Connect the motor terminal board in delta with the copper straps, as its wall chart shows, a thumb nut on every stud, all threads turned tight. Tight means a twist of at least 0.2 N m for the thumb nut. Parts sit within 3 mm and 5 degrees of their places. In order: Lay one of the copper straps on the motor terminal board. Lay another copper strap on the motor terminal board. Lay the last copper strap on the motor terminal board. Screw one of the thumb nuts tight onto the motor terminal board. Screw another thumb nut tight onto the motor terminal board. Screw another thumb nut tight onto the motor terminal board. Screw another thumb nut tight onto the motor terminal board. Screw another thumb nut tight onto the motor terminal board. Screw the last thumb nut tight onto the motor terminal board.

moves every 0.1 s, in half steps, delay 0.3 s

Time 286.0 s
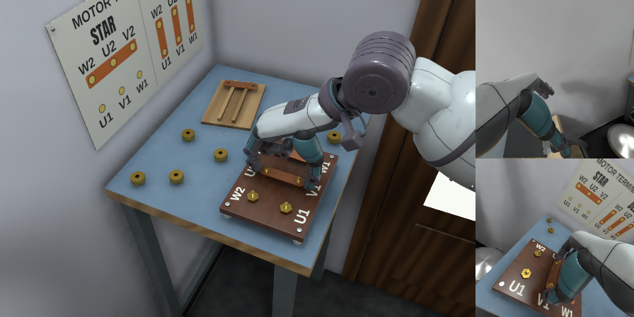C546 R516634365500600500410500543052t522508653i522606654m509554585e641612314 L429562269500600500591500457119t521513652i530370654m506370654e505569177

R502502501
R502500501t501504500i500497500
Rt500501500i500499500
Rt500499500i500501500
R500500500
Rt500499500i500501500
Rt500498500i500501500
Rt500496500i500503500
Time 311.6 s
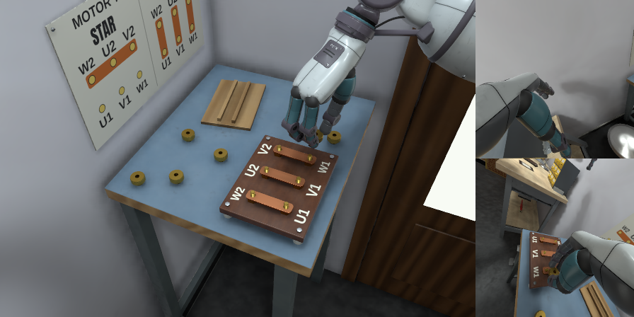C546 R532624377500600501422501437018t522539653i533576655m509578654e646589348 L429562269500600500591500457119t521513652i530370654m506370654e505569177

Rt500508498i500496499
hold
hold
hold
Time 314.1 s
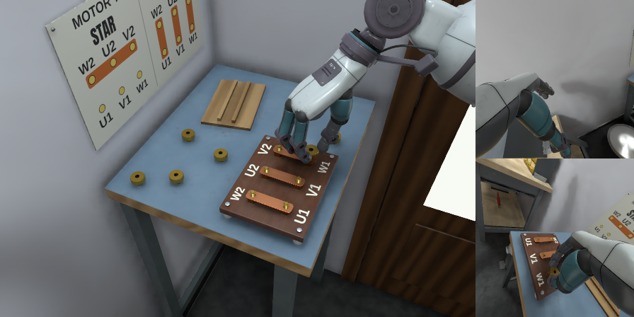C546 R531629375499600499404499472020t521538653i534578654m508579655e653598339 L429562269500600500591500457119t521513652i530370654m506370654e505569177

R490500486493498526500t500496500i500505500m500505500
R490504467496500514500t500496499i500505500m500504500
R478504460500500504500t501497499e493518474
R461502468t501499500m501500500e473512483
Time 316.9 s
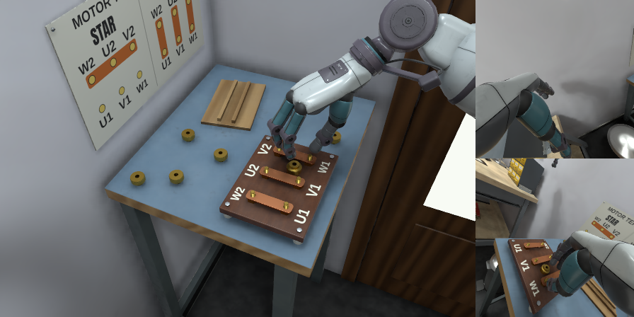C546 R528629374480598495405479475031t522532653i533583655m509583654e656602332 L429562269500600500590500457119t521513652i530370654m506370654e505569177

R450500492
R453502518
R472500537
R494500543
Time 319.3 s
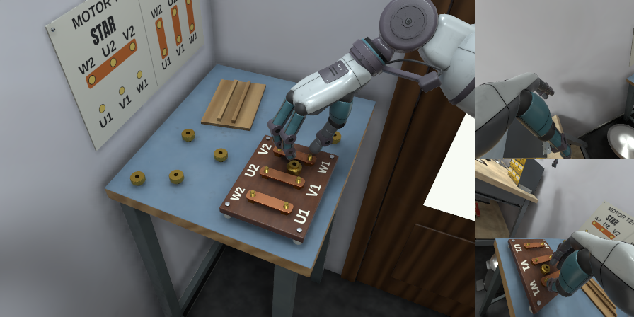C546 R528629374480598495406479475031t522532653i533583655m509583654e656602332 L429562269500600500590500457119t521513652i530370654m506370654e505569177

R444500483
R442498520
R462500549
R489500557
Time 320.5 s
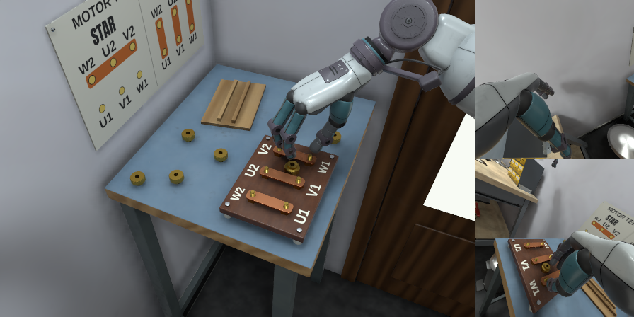C546 R528629375480598495406479475031t522532653i533583655m509583654e656602332 L429562269500600500590500457119t521513652i530370654m506370654e505569177

hold
R500492500496504500500
R500484500491510499500
R499482502483520496500
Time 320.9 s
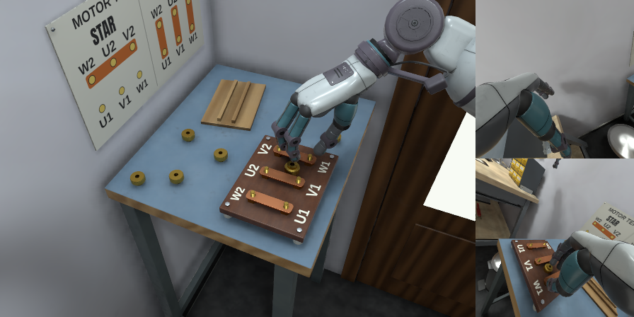C546 R528629374480598495405479475031t522532653i533583655m509583654e656602331 L429562269500600500591500457119t521513652i530370654m506370654e505569177

R500486504477526495500
R498488506474530495500
R500488507473530497500
R500488507473530497500
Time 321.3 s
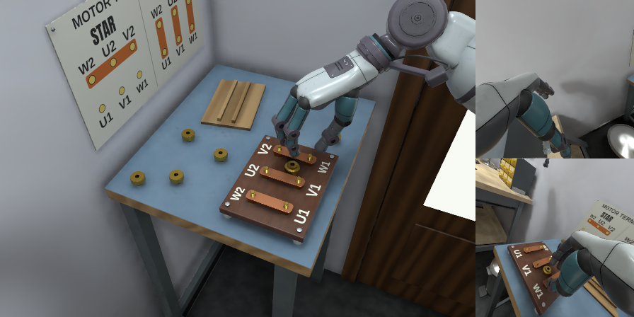C546 R528626374481597487403479489031t522532653i533583655m509583654e655603331 L429562269500600500591500457119t521513652i530370654m506370654e505569177

R501490510474530495500
R500496512474528495500
R499498516474528495500e485510483
R501502517474530495500
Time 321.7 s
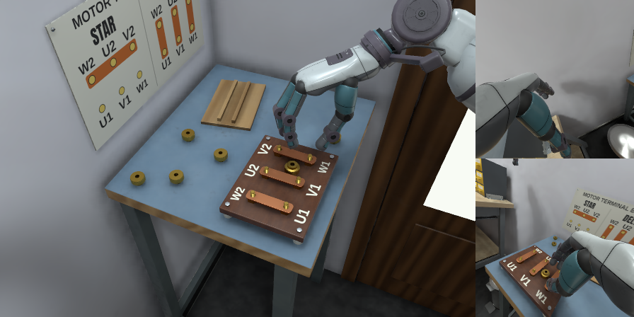C546 R528623375479594473402482513031t522532653i533583655m509583654e653605328 L429562269500600500591500457119t521513652i530370654m506370654e505569177

R499504516474530495500
R500508514474530495500
R500506514476528497500
R501506513479524496500
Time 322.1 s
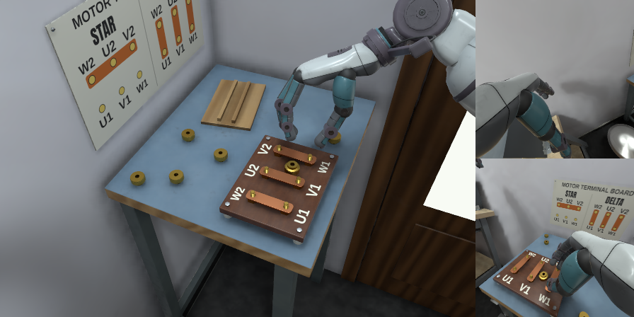C546 R528623378475588460407490536031t522532653i533583655m509583654e651607325 L429562269500600500591500457119t521513652i530370654m506370654e505569177

R501506510485518498500
R501504506492510497500
R500502500
hold
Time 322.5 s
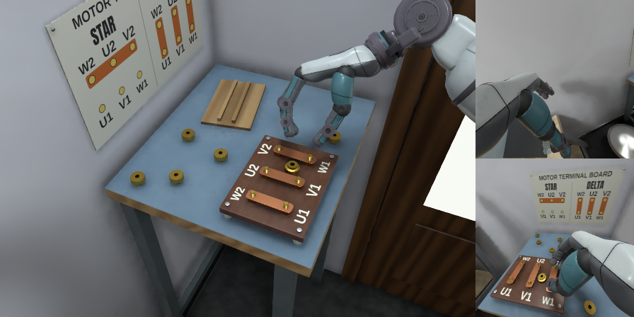C546 R528624380470582452414499552031t522532653i533583655m509583654e649608322 L429562269500600500591500457119t521513652i530370654m506370654e505569177

hold
hold
Rt500499501i500503501
Rt499489502i498514503m499492495
Rt499473502i496529502m498477473
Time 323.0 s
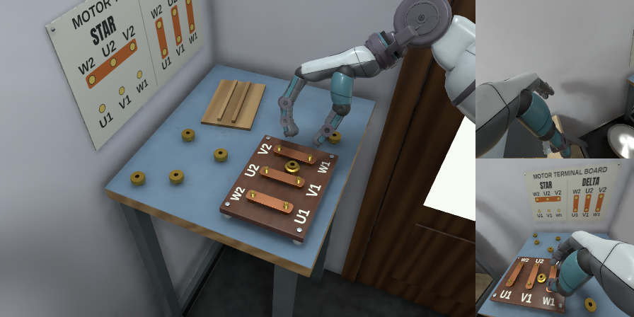C546 R528624380470582451415500553031t522532653i533583655m509583654e649608322 L429562269500600500591500457119t521513652i530370654m506370654e505569177

Rt500462499i492535499m498475455
Rt501470498i493530496m499485453
Rt501480497m501494473
Ri495506498m501497489
Ri497503499m501499493
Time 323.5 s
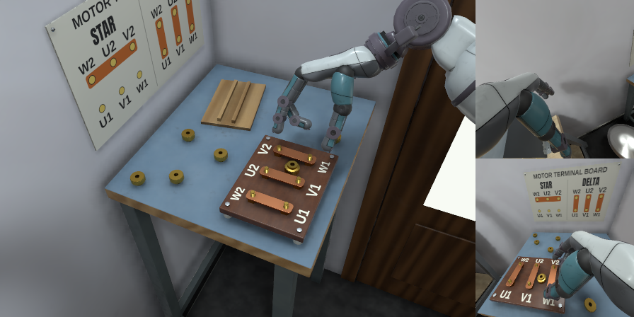C546 R528624380470582451415500553068t521500655i527619656m507558616e649608322 L429562269500600500591500457119t521513652i530370654m506370654e505569177

hold
Rt500507501i500498500
Rt499511501i499495501
Rt499513501i499494501
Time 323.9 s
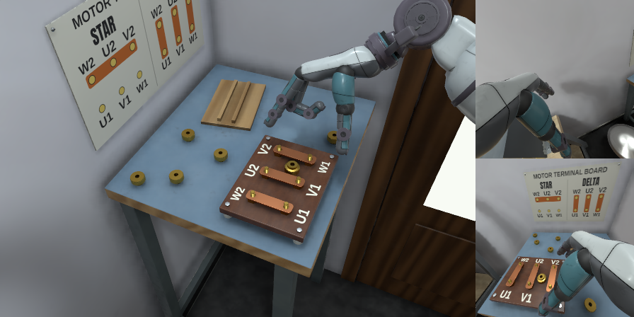C546 R528624380470582451415500553085t522487652i522629653m508555595e649608322 L429562269500600500591500457119t521513652i530370654m506370654e505569177

Rt500511500i500495499
Rt500511500i500495499
Rt500511500i500494498
Rt500510497i500493499
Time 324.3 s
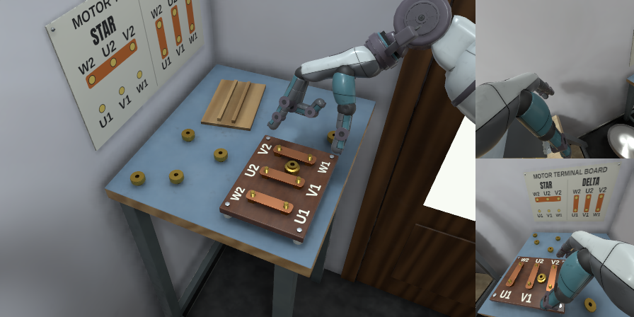C546 R528624380470582451415500553066t521500653i521617656m508555593e649608322 L429562269500600500591500457119t521513652i530370654m506370654e505569177

Rt501510490i500492500
Rt503511483i500491496
Rt502508484i501490490
Ri502490485
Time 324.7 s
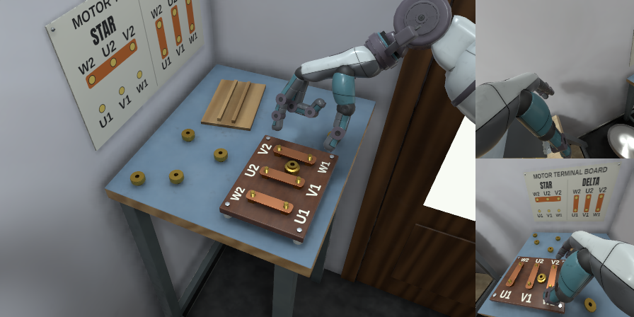C546 R528624380470582451415500553048t522514651i522609654m508555593e649608322 L429562269500600500591500457119t521513652i530370654m506370654e505569177

Rt500505496i502491485
Rt500502499i500497497
Rt500505499i499500504m500499498
Rt500499500i500499498m500499500
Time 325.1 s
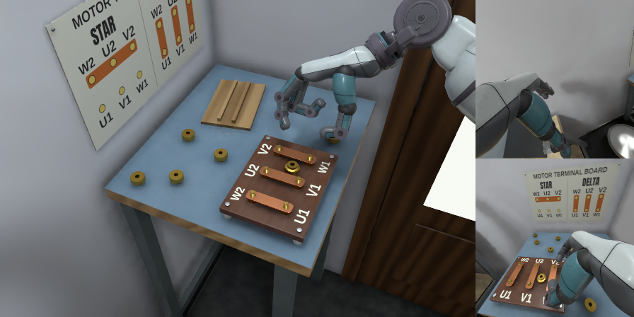C546 R528624380470582451415500553031t524524634i523595641m508555593e649608322 L429562269500600500591500457119t521513652i530370654m506370654e505569177

Rt500501500i501498494
Rm500500501
Rt501500500i500502500
Rt500504499i500497499m500500498
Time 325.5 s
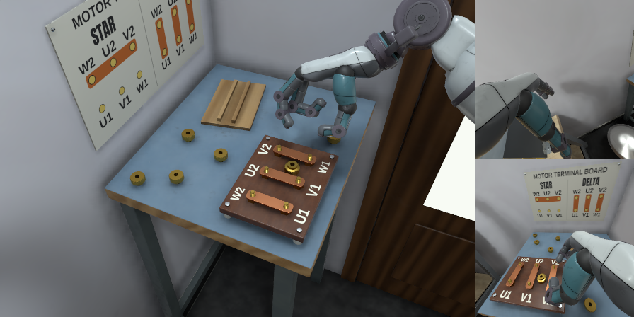C546 R528624380470582451415500553025t524527633i524592638m509554593e649608322 L429562269500600500591500457119t521513652i530370654m506370654e505569177

Rt501500500i500497500m500501500
Rt500501500i500497499m500500499
Rt500498500m500500501
hold
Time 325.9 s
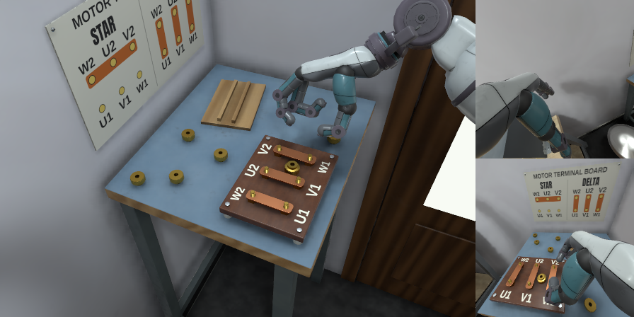C546 R528624380470582451415500553023t525528633i525589635m509554592e649608322 L429562269500600500591500457119t521513652i530370654m506370654e505569177

hold
R495508492
R491516485
R486524477
R484528473
R482532472
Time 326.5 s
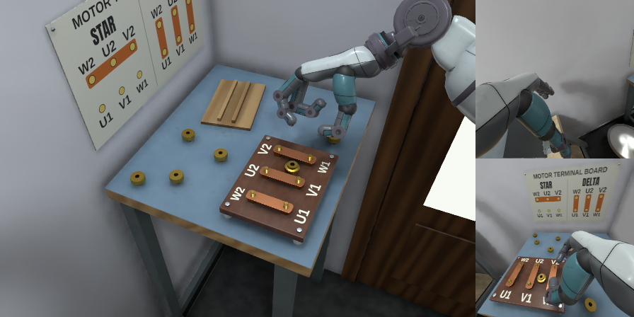C546 R527625379470582451415500553024t524527633i525589635m509554593e648609321 L429562269500600500591500457119t521513652i530370654m506370654e505569177

R482532472
R485534476
R489534481
R493530488
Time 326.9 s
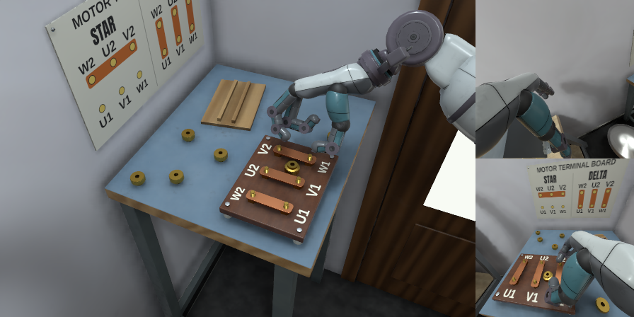C546 R524631374470582451415500553024t524527633i525589635m509554593e647611317 L429562269500600500591500457119t521513652i530370654m506370654e505569177

R497520493
R499514494
Rt500501500i500499500
Rt500505500i501495500
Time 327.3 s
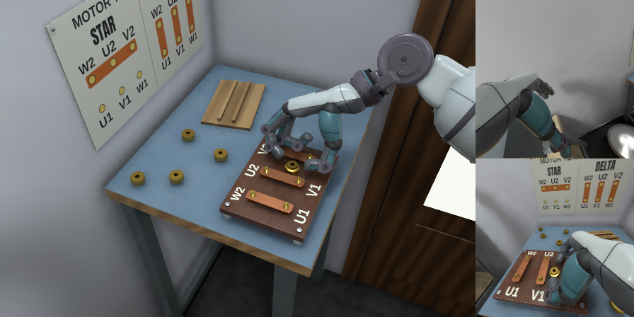C546 R522636371469582452415500553024t524527633i525589635m508554593e647612314 L429562269500600500591500457119t521513652i530370654m506370654e505569177

Rt500508500i501492500
Rt500510500i501490500
Rt500509500i501490500
Ri501496500
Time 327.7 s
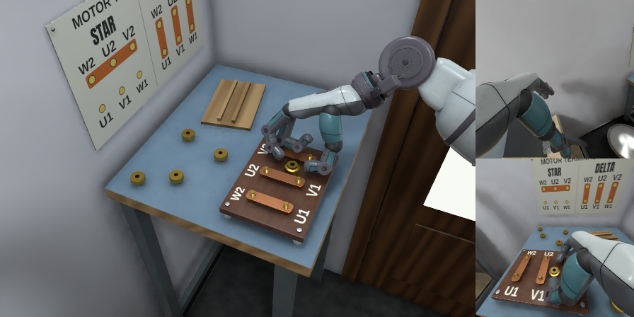C546 R522637371469583453415498553019t524530633i525586635m508554593e647612314 L429562269500600500591500457119t521513652i530370654m506370654e505569177

Rt500497500i500499500
Ri500498500m500500499
Rt500498499i500495499m500500496
Rt500502499i501495499
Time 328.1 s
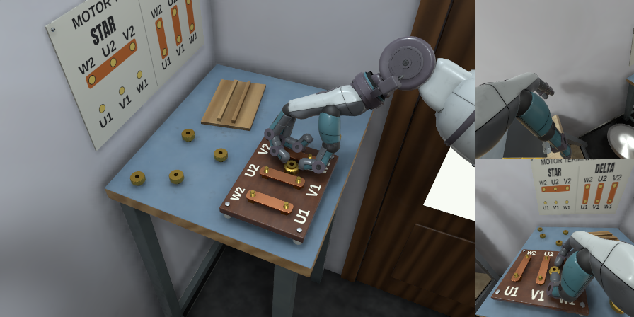C546 R522637371469583453415498553005t525540633i527576635m508554593e647612314 L429562269500600500591500457119t521513652i530370654m506370654e505569177

R499512494m500500496
Rt500503499i500497499m501500496
Rt500504499i500496499
Rt500505499i501495499m500500496
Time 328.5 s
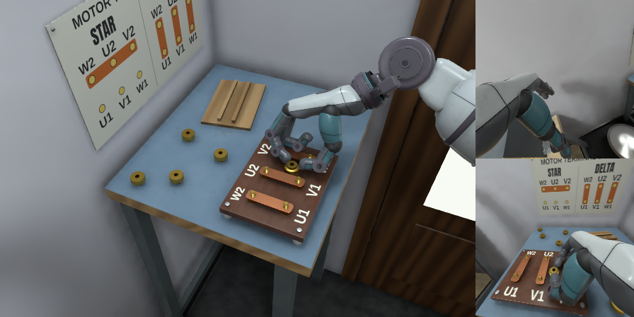C546 R522637371469583453415498553006t524537632i527572634m508555591e647612314 L429562269500600500591500457119t521513652i530370654m506370654e505569177

R500508496i501494498m500500496e493502496
R498504499t500506499i501493498m500500496
R499500502t500503499i500496499m500500499
Rt500500499i500500499m500500503
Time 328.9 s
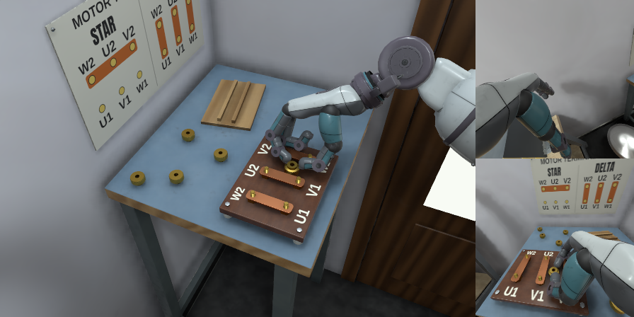C546 R522637371469582453415499553006t525538632i527573635m509555586e647612314 L429562269500600500591500457119t521513652i530370654m506370654e505569177

R500500500t500500499i500501499m500500503
Rt500499500i500502500
Rt501498500i500502500
Ri500502500
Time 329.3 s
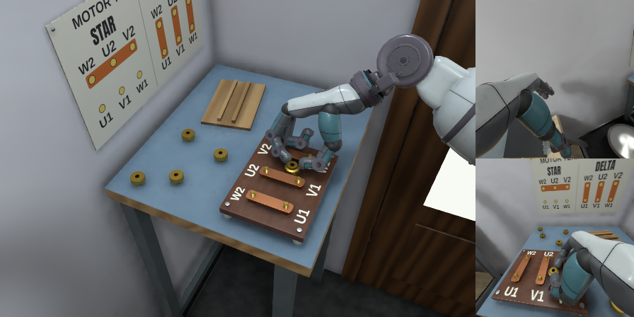C546 R522637371470582452415500553006t524537632i527572635m509555585e646612314 L429562269500600500591500458119t521513652i530370654m506370654e505569177

Rt500495500i499505500m500500501
Rt500492501i499511500m500500503
Rt499490502i498513500m500499505
Rt500494501m500499506
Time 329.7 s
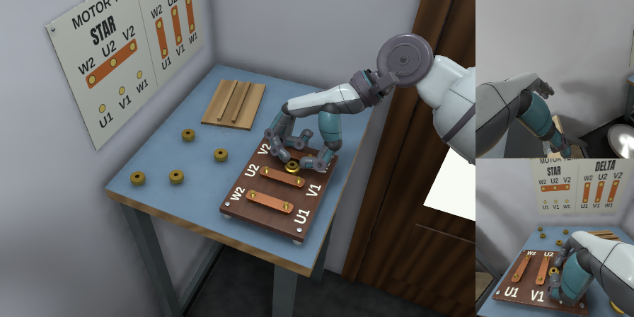C546 R522636371470582451415500553010t525535632i527576635m509555587e646612314 L429562269500600500591500457119t521513652i530370654m506370654e505569177

Rt500498500i499505500m499500505
Rt500501499m499501504
R500500500
R500498500t500501500
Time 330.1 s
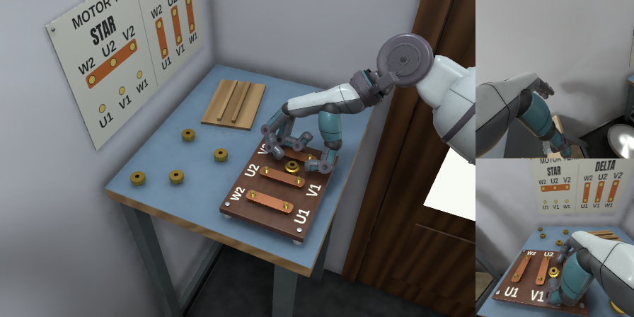C546 R522636371470582451415500553025t524526634i525588635m509554593e646612314 L429562269500600500591500457119t521513652i530370654m506370654e505569177

R498492499503500499500
R499484497508500495500m501499499
R499482497518498490500m501499498
R498486496526498486500
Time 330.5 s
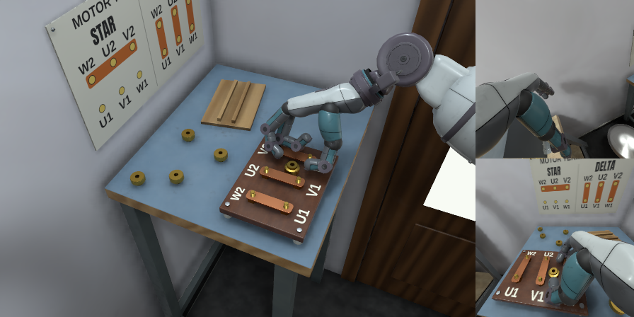C546 R522636371470582452415500553025t524527633i525589635m508555595e646612314 L429562269500600500591500457119t521513652i530370654m506370654e505569177

R497490493531496482500
R497492493533496481500
R496492495533496481500
R495494492533498481500
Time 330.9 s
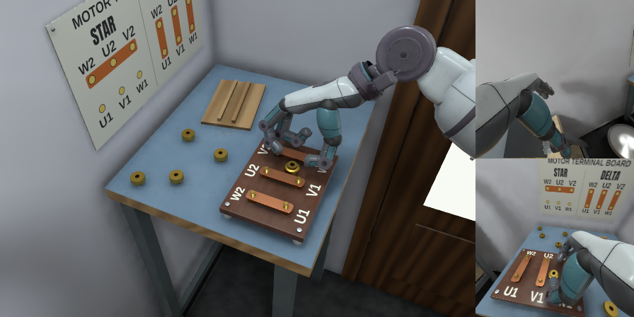C546 R522633371478591465414499552024t524527633i525589635m509554594e647611317 L429562269500600500591500457119t521513652i530370654m506370654e505569177

R495494492533496481500
R495494492532496483500
R495494492532496483500
R495496492533498481500
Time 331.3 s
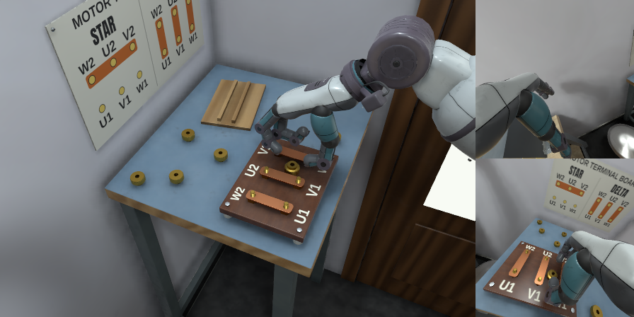C546 R522632371492599488413499549024t524527633i525589635m509554594e648610319 L429562269500600500591500457119t521513652i530370654m506370654e505569177

R495494492533498481500
R497496493533496481500
R498498492533496481500
R496498491533496481500
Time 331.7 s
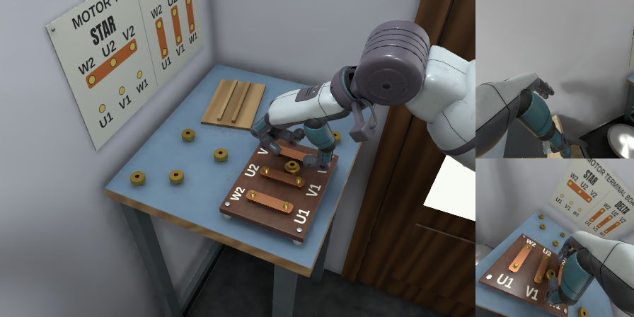C546 R521631370504599511412498547024t524527633i525589635m509554594e646609321 L429562269500600500591500457119t521513652i530370654m506370654e505569177

R496498491531498482500
R497498493526498486500
R499498494518498490500
hold
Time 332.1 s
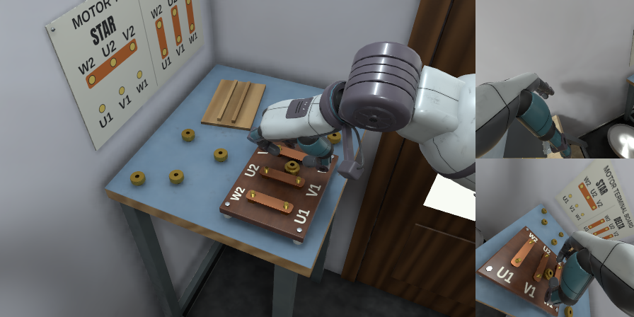C546 R521630370516593533411499545024t524527633i525589635m509554594e644608322 L429562269500600500591500457119t521513652i530370654m506370654e505569177

hold
hold
R500502500
hold
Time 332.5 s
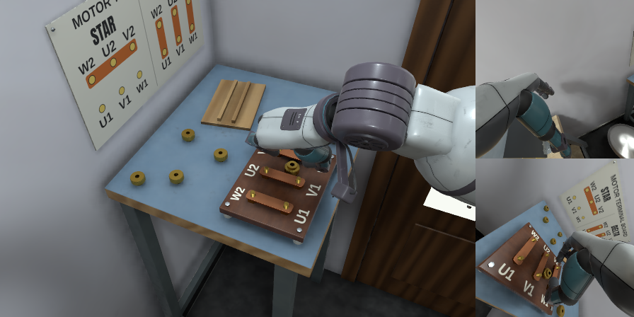C546 R521629370519589541410500544024t524527633i525589635m509554594e644608323 L429562269500600500591500457119t521513652i530370654m506370654e505569177

R500502500501500498500
R500500500
R500500500500500500500
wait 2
R502510504
R502522508
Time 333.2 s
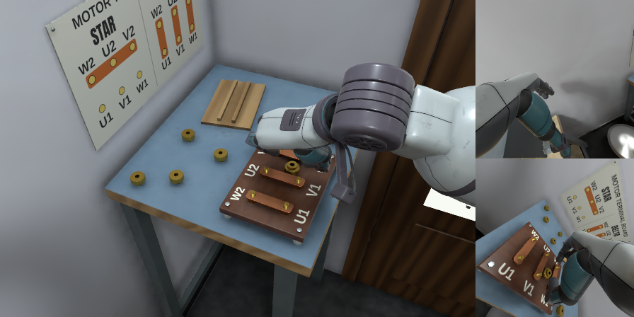C546 R521629370520589541410500544024t524527633i525589635m509554594e644608323 L429562269500600500591500457119t521513652i530370654m506370654e505569177

R504532509
R502532508
R502526504
R500520500
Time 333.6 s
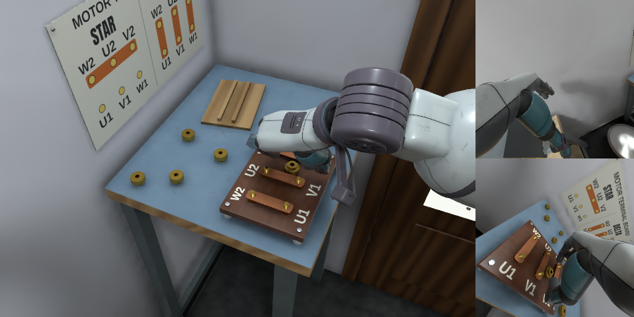C546 R522634371520589541410500544024t524527633i525589635m509554594e644608322 L429562269500600500591500457119t521513652i530370654m506370654e505569177

hold
hold
hold
Rt500504500i501497500
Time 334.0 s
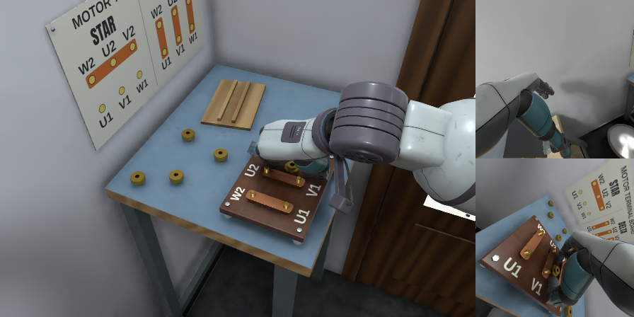C546 R522637371520589541410500544024t524527633i525589635m509554594e645609321 L429562269500600500591500457119t521513652i530370654m506370654e505569177

Rt500507500i501493500
Rt500510500i501491500
Rt500509500i501490500
Rt500507500
Rt500502500i500499500
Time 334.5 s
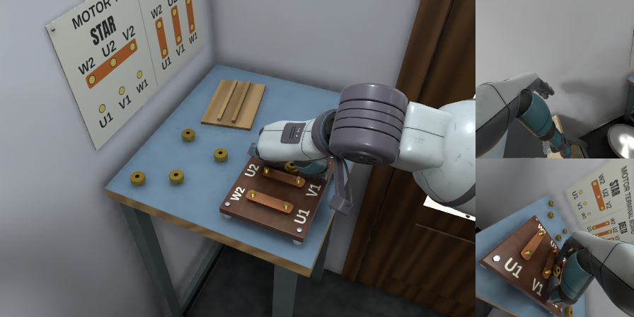C546 R522637371520589541410500544017t524532633i526584635m509554594e645609321 L429562269500600500591500457119t521513652i530370654m506370654e505569177

Rt500495499i500499499m500500499
Rt500496498i500497498m500500496
hold
Rt500502499i500496499m500500496
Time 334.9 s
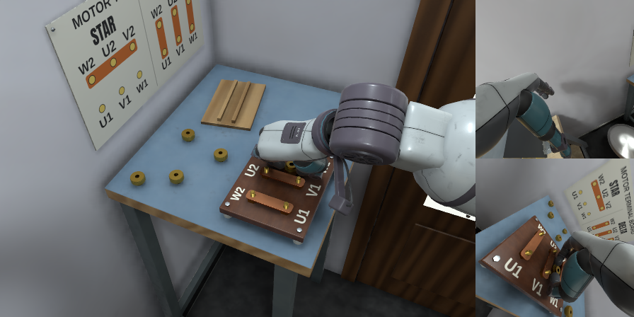C546 R522637371520589541410500544009t524538634i526579636m509554593e645609321 L429562269500600500591500457119t521513652i530370654m506370654e505569177

Ri500496500m500500496
Rm500500496
Rt501504499i501495498m500500496
Rt500505499i501494498m500500496
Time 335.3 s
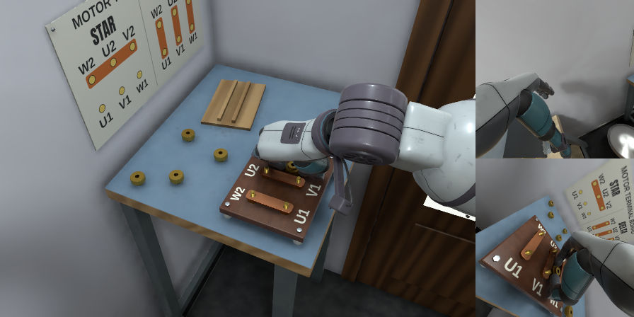C546 R522637371520589541410500544010t524535632i527576634m509554589e645609321 L429562269500600500591500457119t521513652i530370654m506370654e505569177

Rt500505498i501493497m500500496
Rt500504499i501494498m500500498
Rt500501499i500498499m500500501
Rt500499500i500501500m500500503
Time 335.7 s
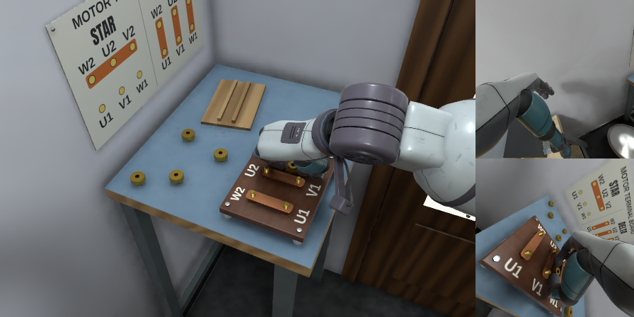C546 R522637371520589541410500544009t524535633i526576635m509554583e645609321 L429562269500600500591500457119t521513652i530370654m506370654e505569177

Rm500500502
R501502503t500498500i500501500
Rt500498500i500502500
Rt500496501i499504500
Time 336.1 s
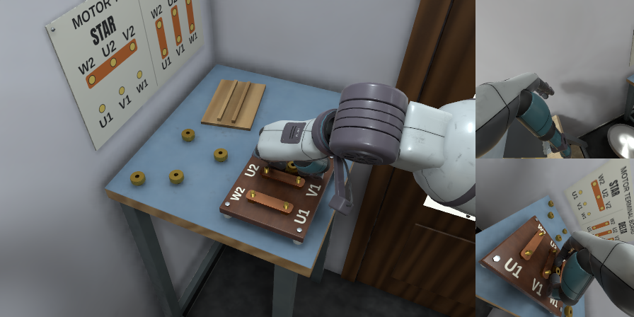C546 R522637371520589541410500544011t524535633i526577635m509554584e645609321 L429562269500600500591500457119t521513652i530370654m506370654e505569177

Rt500497500
Rt500499500i499504500m500500504
Rt500501500m500500506
Rt500502500m500500506
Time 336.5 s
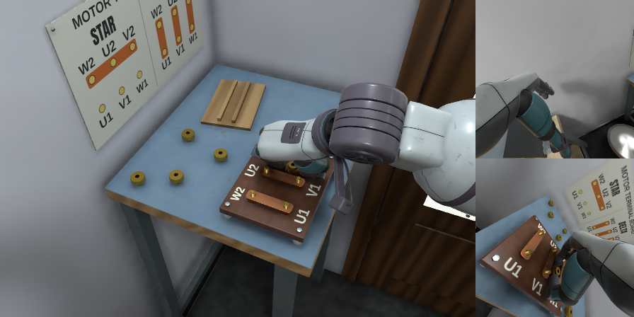C546 R522637371520589541410500544016t524531634i526581635m509554584e645609321 L429562269500600500591500457119t521513652i530370654m506370654e505569177

R501502498t500502500m500500504
R503504499t500502500i500498500m500500503
R503504499t500505500i501495500
Rt500508500i501495500
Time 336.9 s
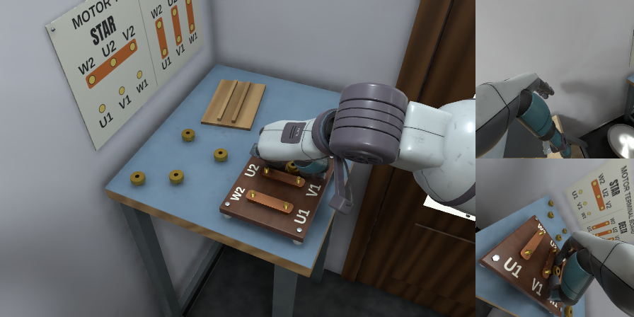C546 R522637371520589541410500544016t524532633i526583635m509554591e646609321 L429562269500600500591500457119t521513652i530370654m506370654e505569177

Rt500509500i501495500
Rt500498499i500499499
R500502500t501499498i501496498m500500498
Rt501502497i501494497m500499496
